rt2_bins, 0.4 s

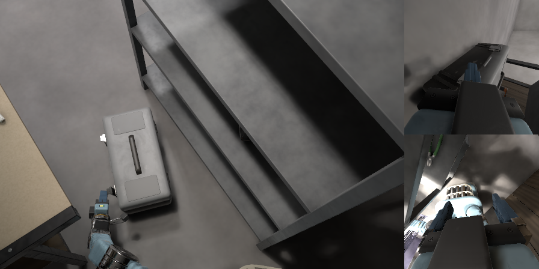R 424 -202 839, 0 0 -100, 0 -100 0, 94. L 431 715 138, 81 24 -54, 56 -3 83, 0. Camera 163 321 1743, 34 3 -94, 17 -98 3

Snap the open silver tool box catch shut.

0 128 128 128 128 128 128 0 130 124 132 128 128 128 255
